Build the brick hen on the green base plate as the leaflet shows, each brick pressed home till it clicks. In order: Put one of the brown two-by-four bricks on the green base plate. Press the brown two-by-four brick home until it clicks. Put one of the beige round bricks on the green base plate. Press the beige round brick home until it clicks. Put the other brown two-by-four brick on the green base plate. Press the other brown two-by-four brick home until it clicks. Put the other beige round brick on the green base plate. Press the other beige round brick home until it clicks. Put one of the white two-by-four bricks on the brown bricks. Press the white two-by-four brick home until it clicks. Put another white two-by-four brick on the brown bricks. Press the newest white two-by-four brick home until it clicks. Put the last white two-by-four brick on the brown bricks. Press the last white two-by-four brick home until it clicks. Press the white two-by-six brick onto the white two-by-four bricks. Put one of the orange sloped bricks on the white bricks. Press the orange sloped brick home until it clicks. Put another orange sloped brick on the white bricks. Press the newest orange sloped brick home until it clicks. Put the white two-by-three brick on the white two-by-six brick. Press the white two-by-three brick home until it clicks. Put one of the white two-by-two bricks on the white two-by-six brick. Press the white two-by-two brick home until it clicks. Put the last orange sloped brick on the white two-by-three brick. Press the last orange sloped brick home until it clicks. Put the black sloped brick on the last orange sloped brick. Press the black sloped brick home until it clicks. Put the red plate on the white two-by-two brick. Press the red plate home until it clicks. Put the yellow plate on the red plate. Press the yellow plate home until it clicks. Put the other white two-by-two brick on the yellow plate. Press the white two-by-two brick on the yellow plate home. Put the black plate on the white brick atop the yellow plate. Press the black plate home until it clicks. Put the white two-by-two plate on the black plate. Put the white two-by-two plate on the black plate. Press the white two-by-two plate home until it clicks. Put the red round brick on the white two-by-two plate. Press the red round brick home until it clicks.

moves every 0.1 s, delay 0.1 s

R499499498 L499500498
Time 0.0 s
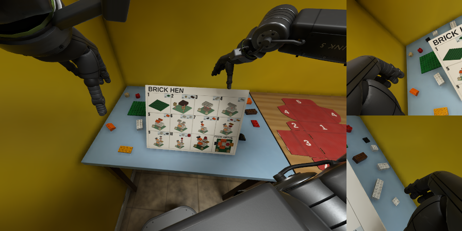C547 R550563355500600500469500595081t513490603i518589604m503590605r489590602l476588586e614520283 L471536299500600499531499405081t513510603i518411604m503410605r489410602l476412586e414489234 E481547

hold
Li501500500r500509501l500502501
Lm501500500r500536496l502520506
Li502500500m502500500r502554473l505545497
Lr502544457l506551473
R500499499 Lr502520462l504533460
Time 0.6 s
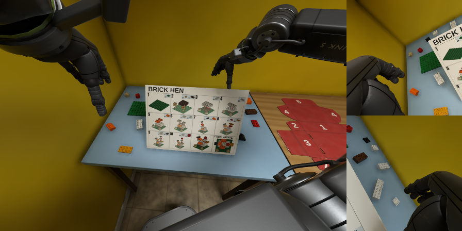C547 R550563355500600500469500595081t513490603i518589604m503590605r489590602l476588586e614520283 L471536299500600499531499405081t513510603i519411604m505410605r490457588l479446589e414489234 E481547

hold
Ll500500488
Lr500500498l500499496
R499497498 L499497499r500500498l500500498
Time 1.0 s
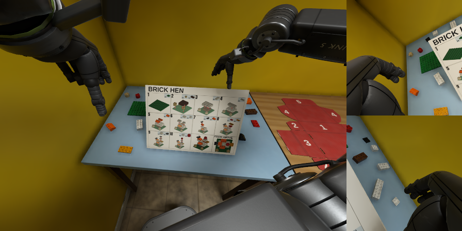C547 R550563355500600500469500595081t513490603i518589604m503590605r489590602l476588586e614520283 L471536299500600499531499405081t513511603i520411604m505410605r491467559l482468552e414489234 E481547

R499492498e500492500 L499492499e500493501
R499484498e500484500 L500484499r500500498e500484501
R499475499e499475500 L500475498e500476500
R499467499e499471500 L500467498e500473500
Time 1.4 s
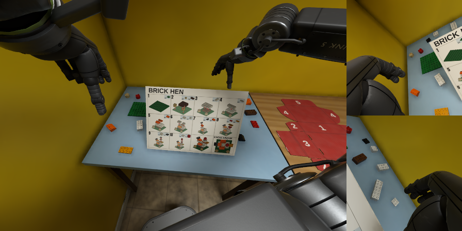C547 R550562355500600500469500595081t513490603i518589604m503590605r489590602l476588586e614521282 L471536299500600499531499405081t513511603i520411604m505410605r491467556l482468550e414489234 E481547

R499466499e499470500 L499467498e500472500
R500467498e499470500 L499467498e500472500
R500470498e499471500 L499470498e500472500
R500471498e500471500 L499471498e500472500
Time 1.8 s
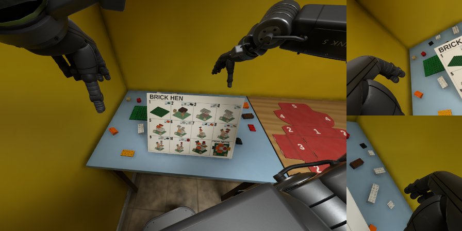C547 R550561355500600500469500595081t513490603i518589604m503590605r489590602l476588586e613521282 L471534299500600499531499405081t513511603i520411604m505410605r491467556l482468550e414490234 E481547

R499472499e500472501 L499473499e500472500
R499472499e500472501 L499473499e500472501
R499471499e500472501 L499472498e500472501
R499471498e500471500 L499472498e500472501
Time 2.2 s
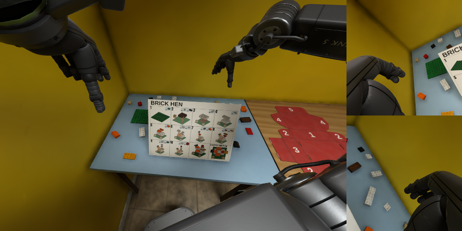C547 R550561356500600500469500595081t513490603i518589604m503590605r489590602l476588586e613520282 L471534299500600499531499405081t513511603i520411604m505410605r491467556l482468550e414488234 E481547

R499473498e500472500 L499474498e500472501
R499479498e501475501 L499480498e500474501
L499487498e500482501
hold
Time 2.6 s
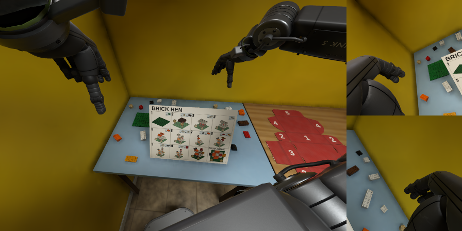C547 R550562355500600500469500595081t513490603i518589604m503590605r489590602l476588586e614520283 L471536299500600499531499405081t513511603i520411604m505410605r491467556l482468550e414488234 E481547

hold
hold
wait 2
B501500498
B504499491
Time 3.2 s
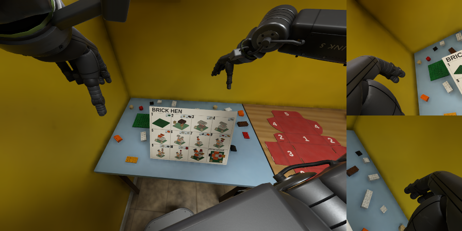C547 R550563355500600500469500595081t513490603i518589604m503590605r489590602l476588586e614520283 L471536299500600499531499405081t513511603i520411604m505410605r491467556l482468550e414488234 E481547

B508497480
B512495470
R501500501 B515494460
B519493451
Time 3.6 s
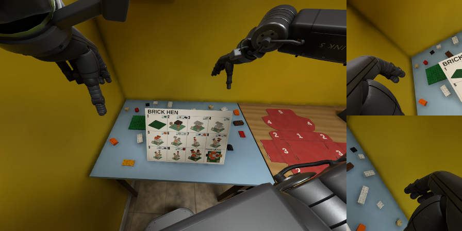C547 R550563356500600500469500595081t513490603i518589604m503590605r489590602l476588586e615520283 L471536299500600500531500405081t513511603i520411604m505410605r491467556l482468550e415489238 E481547

B522491442
B525490435
B527489429
B529488425
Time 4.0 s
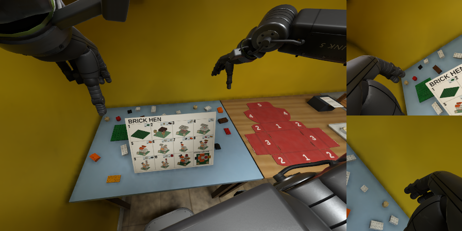C547 R550563356500600500469500595081t513490603i518589604m503590605r489590602l476588586e616520282 L471536299500600499531499405081t513511603i520411604m505410605r491467556l482468550e415489239 E481547

B530487421
B531487419
B531487418
B531486418
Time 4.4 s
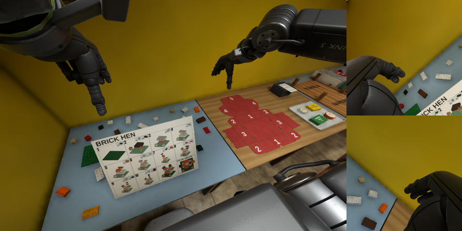C547 R550563355500600500469500595081t513490603i518589604m503590605r489590602l476588586e616521281 L471536299500600499531499405081t513511603i520411604m505410605r491467556l482468550e415488239 E481547

B530487420
B529488424
B527489428
B525489434
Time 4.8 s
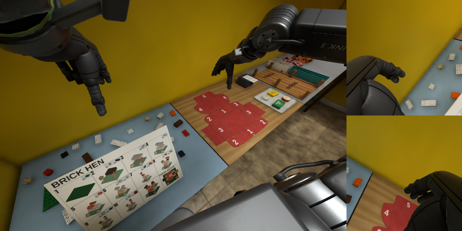C547 R550563355500600500469500595081t513490603i518589604m503590605r489590602l476588586e614521282 L471536299500600499531499405081t513511603i520411604m505410605r491467556l482468550e414488234 E481547

B522491441
B519492450
B516494458
B513495468
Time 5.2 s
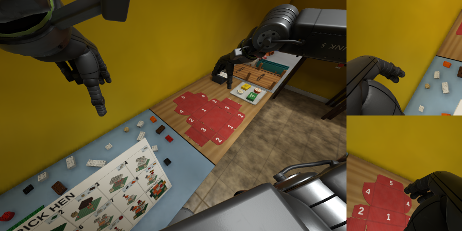C547 R550563355500600500469500595081t513490603i518589604m503590605r489590602l476588586e615521281 L471536299500600499531499405081t513511603i520411604m505410605r491467556l482468550e414488235 E481547

B509497478
B504499489
hold
hold
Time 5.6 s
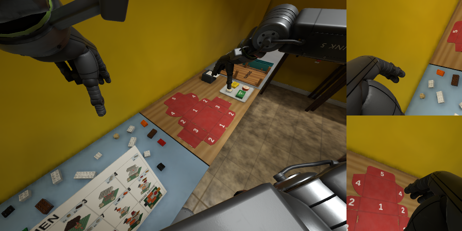C547 R550563355500600500469500595081t513490603i518589604m503590605r489590602l476588586e614520281 L471536299500600499531499405081t513511603i520411604m505410605r491467556l482468550e414488233 E481547

hold
L500500500
hold
hold
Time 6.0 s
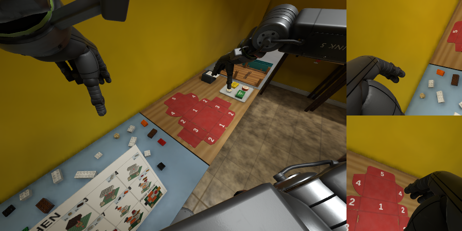C547 R550563356500600500469500595081t513490603i518589604m503590605r489590602l476588586e614520283 L471536299500600499531499405081t513511603i520411604m505410605r491467556l482468550e414489235 E481547

hold
hold
L495499497i500501500
L474499496500504500500t500494501i500509501m500506500
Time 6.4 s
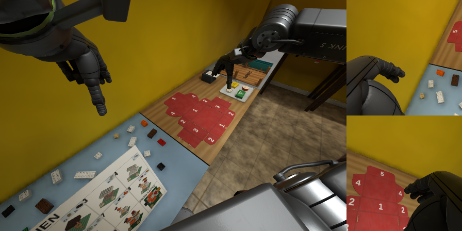C547 R550563355500600500469500595081t513490603i518589604m503590605r489590602l476588586e614520282 L471536299500600499531499405081t513511603i520411604m505410605r491467556l482468550e414489234 E481547

L449500495501508500500t500489501i500514501m500512500
L428500494501511500500t500489501i500514501m500512500e439543472
L418501493501512500500t500488500i500511500m500512500e438552467
L415501492500513500500t500490500i500504500m500505500e444556466
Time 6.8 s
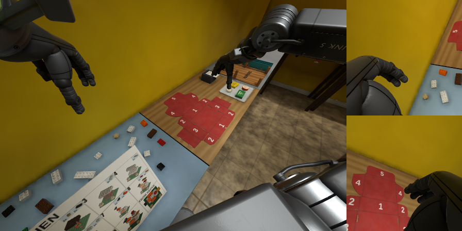C547 R550563355500600500469500595081t513490603i518589604m503590605r489590602l476588586e613520282 L456536299500600500523500403063t513500605i520426606m505422605r491467556l482468550e397500227 E481547

L416501491500513501500t500495500i500503500m500505500e452559467
L417500492500513501500t500495500i500502500r500499499e459559469
L418502492500513501500t501485499i500508499m500508499r500500498l500499498e468556470
L418508492500513501500t500498500i500501500m500501500r500499500l500499500e476552471
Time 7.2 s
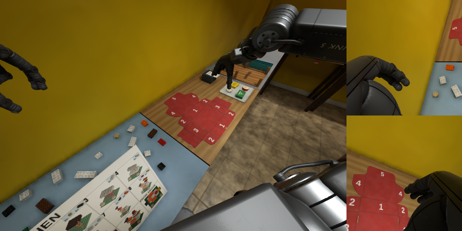C547 R550563355500600500469500595081t513490603i518589604m503590605r489590602l476588586e614521283 L433536297501600500511500401051t513492605i520430606m505428605r492467556l482468550e387514220 E481547

L420516490500513501500t500502500i500498500m500501500e482550472
L427531488500512501500r500500501e484555474
L438546486500511501500
L451560484500510501500
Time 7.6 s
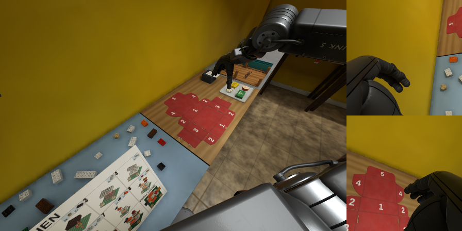C547 R550563355500600500469500595081t513490603i518589604m503590605r489590602l476588586e614520283 L406542295501600501495501400047t513490605i520431605m505431605r492466556l482467550e378535209 E481547

L461569484500509501500t500501500
L469574483500508501500
L472576483500507501500e506552470
L474577483500507501500e511542467
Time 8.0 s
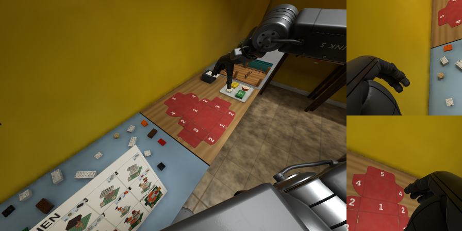C547 R550563355500600500469500595081t513490603i518589604m503590605r489590602l476588586e614520283 L393563290501600501485501401048t513491605i520430605m505431605r492466556l482467550e377555200 E481547

L474576482499507501500e513532467
L474576482499507500500
L474576482500506500500
L474577483500506500500
